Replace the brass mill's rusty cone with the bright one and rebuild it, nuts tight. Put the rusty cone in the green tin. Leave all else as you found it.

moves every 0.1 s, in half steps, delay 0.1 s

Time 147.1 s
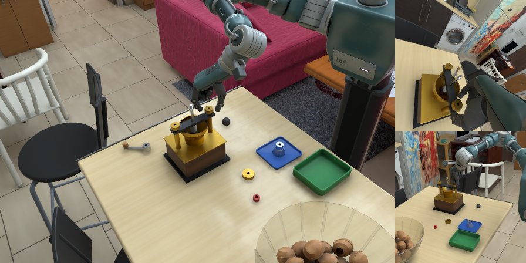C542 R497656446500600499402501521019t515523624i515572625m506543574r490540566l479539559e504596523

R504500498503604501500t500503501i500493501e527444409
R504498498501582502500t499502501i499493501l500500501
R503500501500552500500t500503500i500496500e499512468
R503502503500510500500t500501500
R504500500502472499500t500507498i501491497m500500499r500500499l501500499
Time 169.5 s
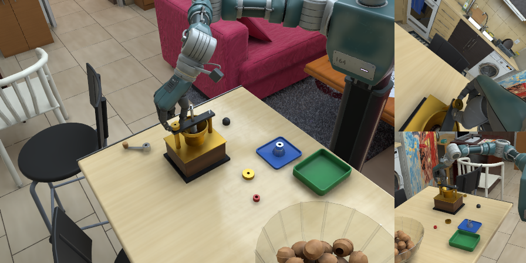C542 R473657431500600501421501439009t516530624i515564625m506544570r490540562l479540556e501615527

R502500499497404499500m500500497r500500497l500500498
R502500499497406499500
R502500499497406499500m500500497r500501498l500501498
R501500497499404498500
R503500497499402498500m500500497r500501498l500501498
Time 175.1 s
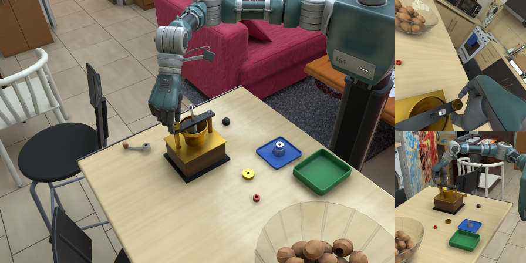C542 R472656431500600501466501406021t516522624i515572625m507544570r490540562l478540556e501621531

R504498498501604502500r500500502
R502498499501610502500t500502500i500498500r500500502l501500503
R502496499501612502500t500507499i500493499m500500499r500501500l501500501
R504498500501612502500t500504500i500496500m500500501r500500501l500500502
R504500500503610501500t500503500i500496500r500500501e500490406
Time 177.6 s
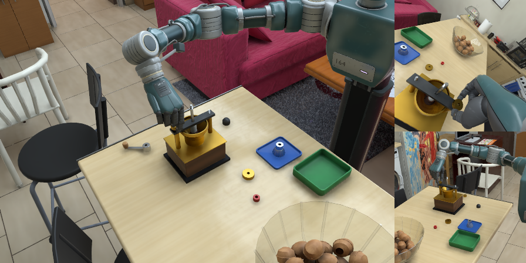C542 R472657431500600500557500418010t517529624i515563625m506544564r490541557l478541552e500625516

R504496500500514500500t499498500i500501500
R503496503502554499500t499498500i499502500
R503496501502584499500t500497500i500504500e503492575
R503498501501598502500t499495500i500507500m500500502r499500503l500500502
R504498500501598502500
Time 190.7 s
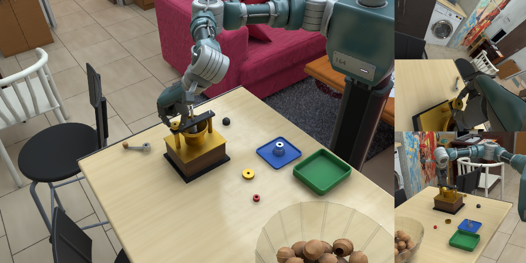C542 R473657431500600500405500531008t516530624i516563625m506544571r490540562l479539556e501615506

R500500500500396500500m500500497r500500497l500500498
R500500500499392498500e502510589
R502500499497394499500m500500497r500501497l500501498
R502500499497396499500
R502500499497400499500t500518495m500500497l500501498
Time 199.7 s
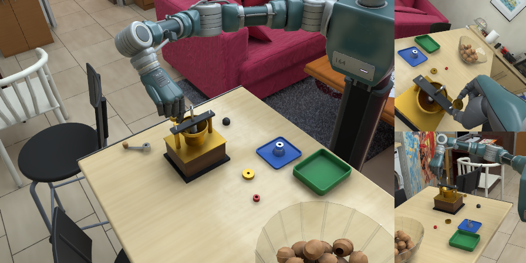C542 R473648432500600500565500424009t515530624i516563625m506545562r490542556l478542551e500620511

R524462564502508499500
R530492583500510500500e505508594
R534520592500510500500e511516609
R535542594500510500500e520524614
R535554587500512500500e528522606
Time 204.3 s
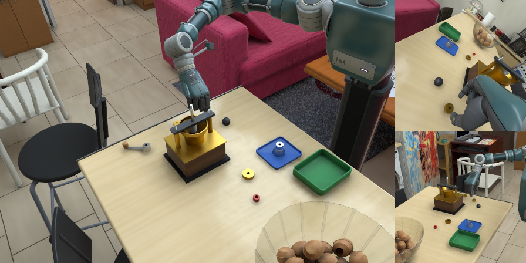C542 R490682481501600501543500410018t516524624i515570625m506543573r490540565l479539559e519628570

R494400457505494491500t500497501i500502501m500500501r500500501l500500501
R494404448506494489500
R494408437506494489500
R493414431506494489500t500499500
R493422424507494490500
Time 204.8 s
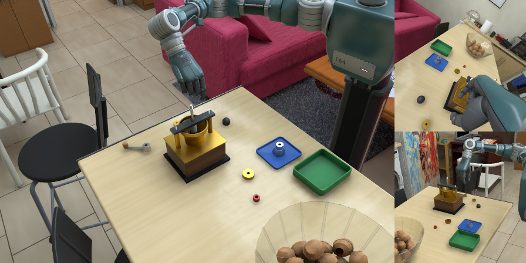C542 R488657468511599505548500412021t515522624i515572626m507543574r490540566l479539560e509625555

R491426421507494490500
R490434415507494490500
R491444416505496491500e478464392
R494462422504496494500
R495480434503498497500
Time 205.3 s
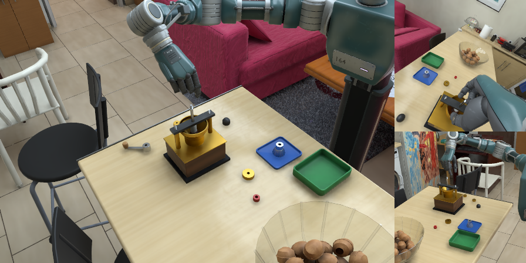C542 R485640447520597511552500414021t515522624i515572626m507543574r490540566l479539560e500619528

R497504455
R499514474500500500500
R500516491
R504510498
hold
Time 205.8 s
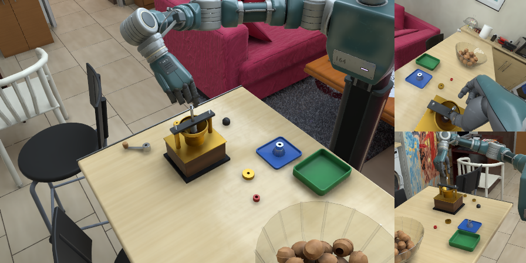C542 R484641438521597513553500415021t515522624i515572626m507543574r490540566l479539560e500618516

R504500500
hold
hold
R504512500
R504526500
R503542501
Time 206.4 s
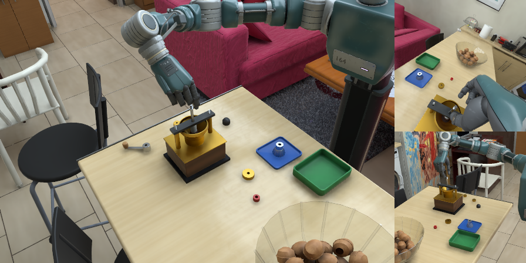C542 R484643438521597513553500415021t515522624i515572626m507543574r490540566l479539560e500619516

R503554501
R504558500
R504554500
R504542500e499512503
R503530501
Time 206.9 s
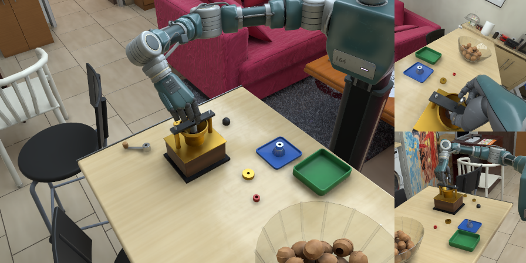C542 R484657438521597513553500415021t515522624i515572626m507543574r490540566l479539560e500625518

R503516501
R504506498
hold
R504500500
Rt500503500i500496500
R503500501t500508500i500491500
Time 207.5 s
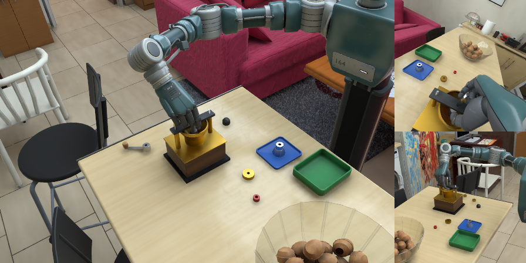C542 R484661438521597513553500415021t515522624i515572626m507543574r490540566l479539560e500626519

Rt500504500i500495500
Rt500507499i500493498m500500499r500500499l500500499
Rt500501500i500496500m500500501r500499500
Rt500499500i500499500
Rt500507498i501492498m500500499r500500499
Rt501515496i502485495m500500497r500500497l501500498
Rt502520494i503482493
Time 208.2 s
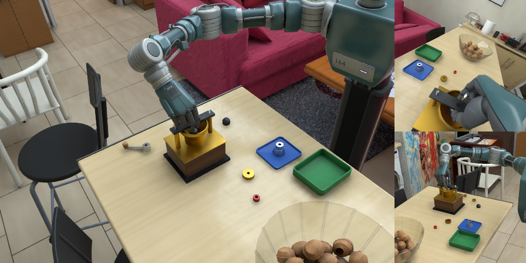C542 R484661438521597513553500415011t515528624i515564625m507543574r490540566l478539559e500626519

Rm500500497r500500497l501501497
Rt501520494i503482494m500500497r500500497
Rm500500497r500500497l500500498
Rm500500497r500500497l500500498
R504496498
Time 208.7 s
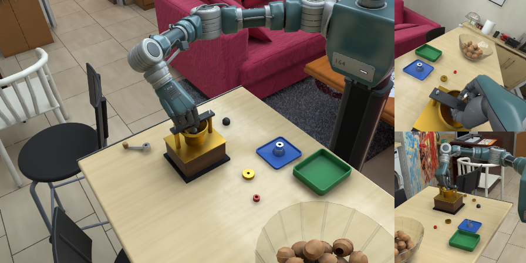C542 R484661438521597513553500415009t515530624i515563625m507544569r490540560l479540555e500626519

R504484498t502519494i503481493m500500497r500501497l500501498
R504470500
R504450500m500500497l500501498
R504436500
R504428498m500501498r499501499l500501499
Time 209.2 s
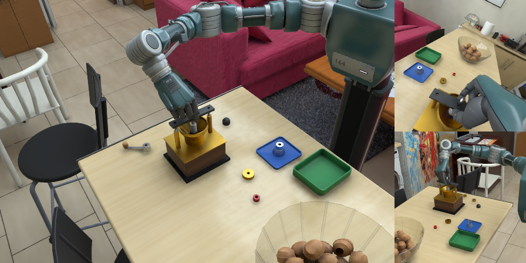C542 R484653438521597513553500415009t515530624i515563625m507544565r490541557l478541552e500624519

R503432501
R502448510
R499466522r500502499e501482508
R496488545500504500500e502492539
R494510566500510500500
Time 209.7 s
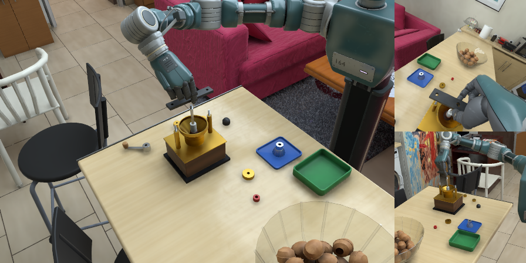C542 R484641441521597512552500415009t515530624i515563625m507545563r490542556l478542551e500618518

R493532582500514500500
R493548587500516500500
R494560584500518500500
R494568579500518500500
R495576572502518499500
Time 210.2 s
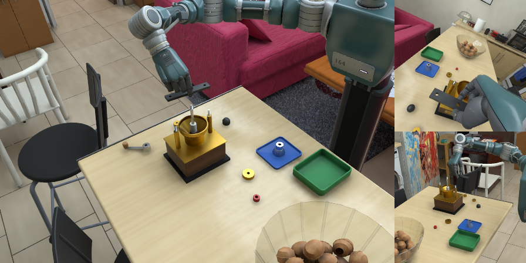C542 R481652463522597509540500408009t515530624i515563625m507545563r490543556l478542551e503623540

R494580566502518499500
R496586554500518500500e528514558
R496586545500516500500e525510546
R499578531500514500500
R502568519501510502500
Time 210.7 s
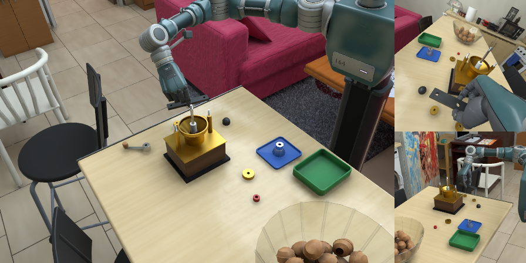C542 R479674478524597506525500403009t515530624i515563625m507545563r490543556l478542551e511628558

R502552510
R503536503
R502520499
R502510499
hold
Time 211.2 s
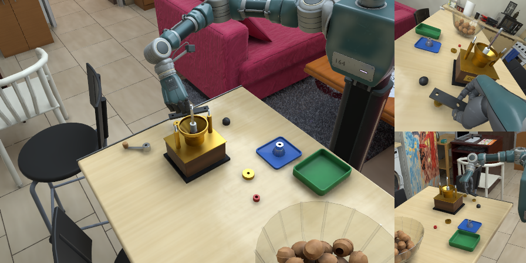C542 R479686480524597506522500402009t515530624i515563625m507545563r490543556l478542551e512631560

R504498500
hold
hold
R504508498500504500500
R504518498500506500500
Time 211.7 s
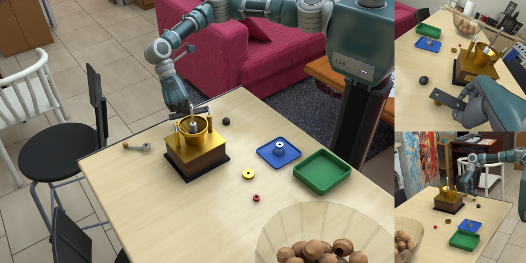C542 R479686480524597506522500402009t515530624i515563625m507545563r490543556l478542551e512631560

R504522500
R503522501
R502520499
R504516498
R504510498
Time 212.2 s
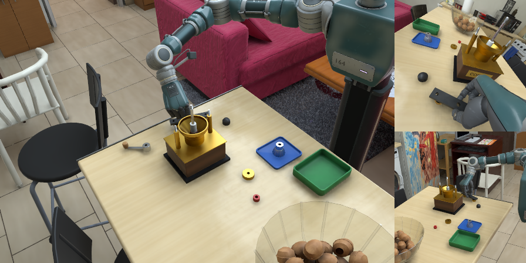C542 R479692479524597505520500402009t515530624i515563625m507545563r490543556l478542551e512632560

R503506501t502514496i502486496
R503502501t501505499i501495499
Rt500499500i500501500
Rt500499500i500501500
Rt500498500i500502500
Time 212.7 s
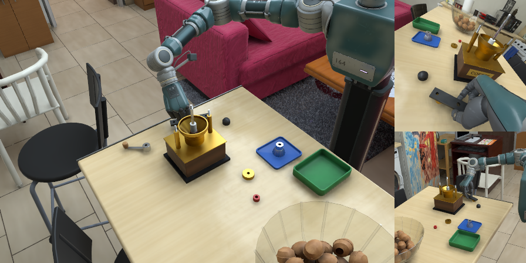C542 R479693479524597505519500402012t515528624i515564626m507545563r490543556l478542551e512633560

Rt500498500i500502500
Rt500494500i500506500m500500502r500499501l500499501
Rm500499506r500499502l500500503
Rm500498507r500498506l501498505
Rm499499507r500499504l500499503
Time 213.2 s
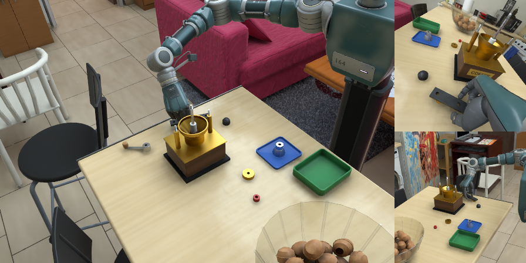C542 R479694479524597505520500402020t515522624i515571626m507544567r490542558l478541553e512633560

Ri500501500m499500505l501498504
Rm500500502r500498503
Rm500501502r500498503l501499503
Rr500499503
hold
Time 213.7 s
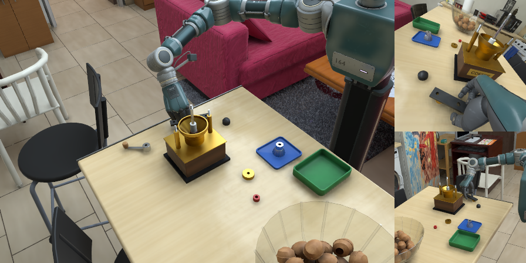C542 R479693480524597505520500402021t515522624i515572626m506543574r490539564l479539559e512633560

R502496499r500501501
R502486499r500501501
R504470498t500497500i500502500r500501501
R503448497500504500500t500492500i500508500
R504428494500508500500t500487500i500513500r500500501
R504412485500518500500t500483500i500516500
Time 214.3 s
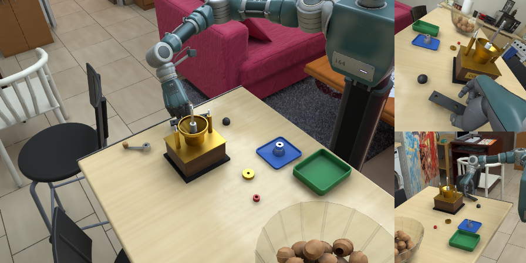C542 R479688479524597505518500402026t515519624i515575626m506544574r490540565l479539559e513632561

R506402473500528500500t500482500i500517500
R508402459500532500500t500482500i500517499e499474503
R509406452500534500500t500485499i500514498
R510412443499534498500i500508498
R509416437499534498500
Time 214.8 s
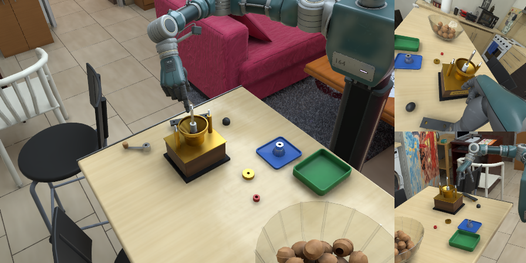C542 R480664471524597499495500400067t515492624i515602625m506544574r490540566l479539559e513626562

R510422430502534499500
R513426426500534500500
R514436424500534500500
R514446424500532500500
R512464429500524500500
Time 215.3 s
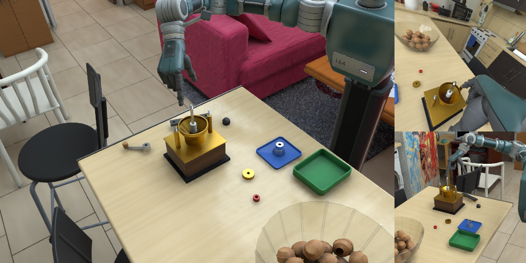C542 R482644452524597491465500407071t515488623i515605624m506544574r490540566l479539559e508621552

R511480440500514500500e484482455
R509500461500508500500
R507512477
R505516491
R504510498
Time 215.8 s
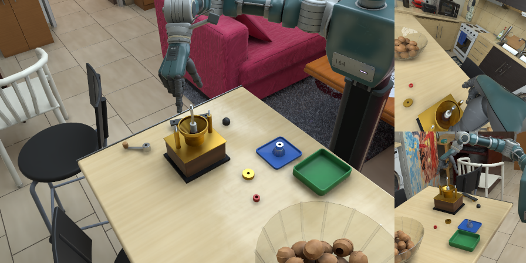C542 R484640439523597488453501412071t515488623i515605624m506544574r490540566l479539559e504618542

R503504501
hold
hold
hold
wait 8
R504512500e500498504
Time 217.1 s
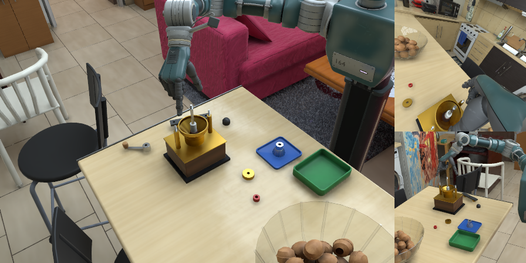C542 R484642439523597488453500412071t515488623i515605624m506544574r490540566l479539559e504619542

R504530498e502506510
R504550498e502514510
R504564498e502524510
R504566498e503522507
R504564500e502522505
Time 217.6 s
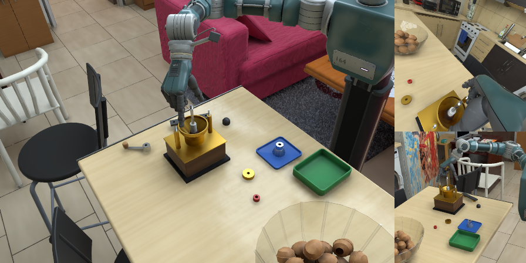C542 R484653438523597488453500412071t515488623i515605624m506544574r490540566l479539559e504621544

R504550500e502518504
R504536500e501512502
R502522499e500506500
R502512499
hold
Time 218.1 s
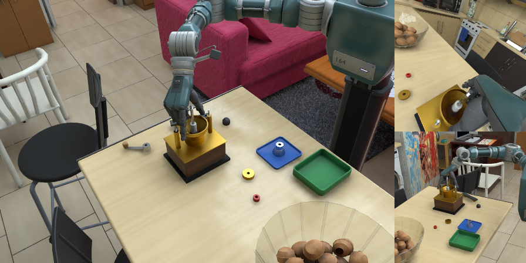C542 R484664438523597488453500412071t515488623i515605624m506544574r490540566l479539559e505624545

R504500500
Rt500507501i500497501
Rt500513501i500492501
Rt500508501i500488501
Rt500506500i500490500
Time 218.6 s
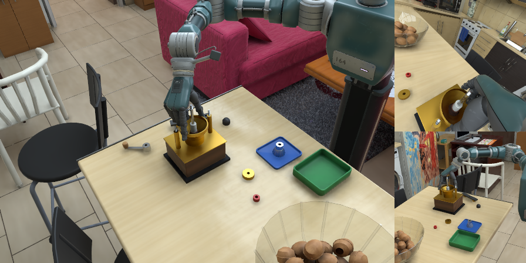C542 R484664438523597488453500412059t515497624i515598626m506544574r490540566l479539559e505625545

Rt500505501i500501500
Rt500515502i500496502m500500497r500500498l500501498
Rt501521501i501485503r500500497l501500497
Ri501480503m500500497r500500497l501500497
Rt500520500m500500497r500500497l501501497
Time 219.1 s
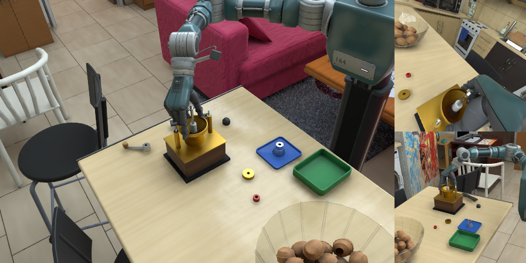C542 R484664438523597488453500412056t515499625i516597626m506544571r490540564l479539557e505625545

Ri500483502m500500497r500500497l500500498
Rt501522501i500484502m500500497r500500497l500500498
Rt501523501m500500497r500500497l500500498
hold
R503500501t501522501m500500497r500501497l500501498
R503486501
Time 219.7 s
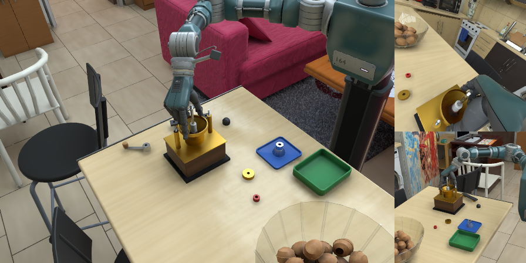C542 R484664438523597488453500412057t515498624i516595627m506544566r491540559l479540553e505625545

R502470499m500500497
R504446498t502522501m500501498r499501499l500501499
R504430500
R504424498t499511499i500496499r499501499l500501499
R504426498t498505499i499496497m500499512r500499509l501498508
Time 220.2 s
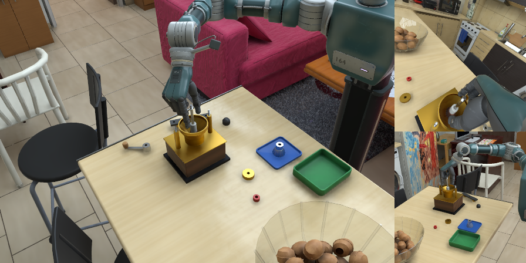C542 R484654439523597488453500412028t517518626i516577629m506545563r490541557l478541551e504622544

R502440499t499497499i499502497
R504468498t499490499i499508497
Rt500485499i500514498m500500502
Rt500485500i500514499r500500501l500500501
hold
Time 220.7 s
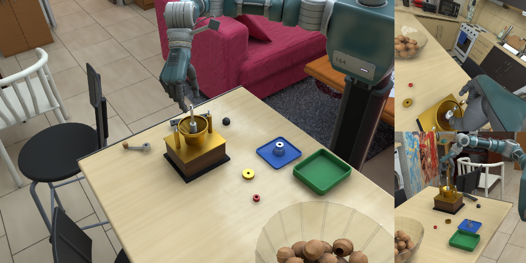C542 R484643438523597488453500412035t515513624i515582626m506544574r490540565l479539559e504619542

hold
hold
R504486500t500507500i500494500
R504476500t500497500i500503500
Rt500490500i500510500
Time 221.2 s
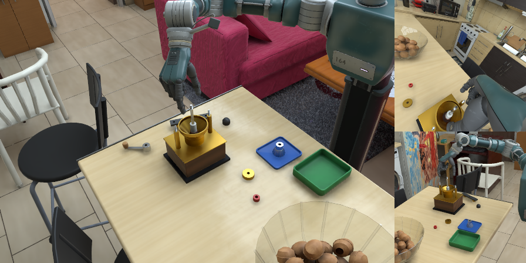C542 R484641438523597488453500412045t515506625i515588625m506543574r490540566l479539560e504618542

R503500501t500484499i500516499
R501508502t500487498i500512498
R503510501
hold
Rt500499500
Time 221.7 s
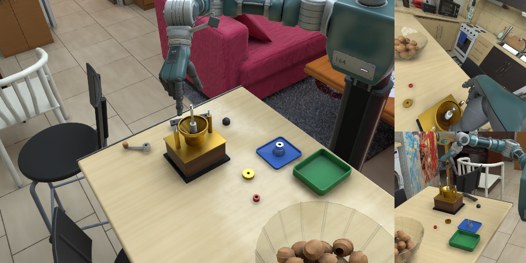C542 R484641438523597488453500412072t515488623i515606624m506543574r490540566l479539560e504618542

hold
hold
R502514499
R502530499
R503548501
R504560500
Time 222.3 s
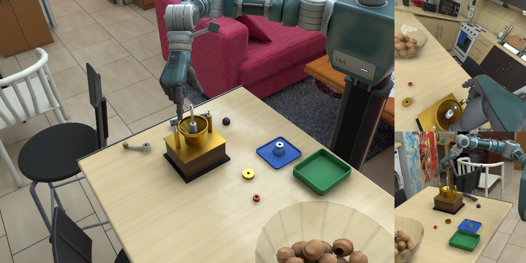C542 R484646438523597488453500412072t515488623i515606624m506543574r490540566l479539560e504620542

R504568500
R504564498
R503552501
R503538501
R504522500
